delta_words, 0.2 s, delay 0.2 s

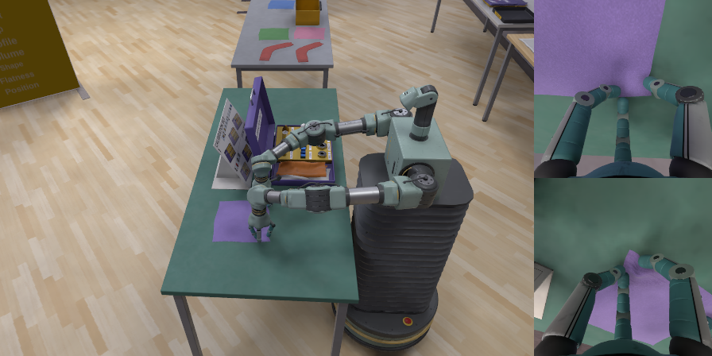R -72 1338 1366, -3 100 5, -4 5 -100, 15, tips 0 -5 148, 31 15 146, -6 4 148. L -78 1337 1149, -3 100 -5, 89 5 46, 28, tips 0 41 146, 11 -6 147, -11 -7 147. Base. Camera 1354, -2 66 75, 100 4 0

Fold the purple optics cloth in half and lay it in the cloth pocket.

R left 4 down 3 near 2 tipaway 0 close 1t500525483i471486487m528483476 L left 4 down 4 away 2 tipaway 0 close 10t500499500i493504500m506503500 B500500500
